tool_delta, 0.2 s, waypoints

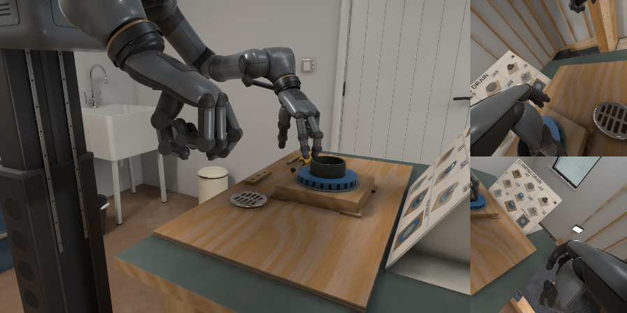R -48 115 389, 0 100 0, 96 0 -27, 9, tips 17 29 107, 25 64 109, 6 44 75, -13 40 67. L 139 184 730, 1 100 -3, -44 3 90, 94, tips 16 8 123, 29 -103 125, 6 -102 125, -13 -41 66. Base. Camera 319, 0 27 96, 100 0 0

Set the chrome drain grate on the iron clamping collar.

R500500500500500500501t500500500i500500500m500500500r500500500 L562511507500499480501t500501500i500500500m500499500r500500500
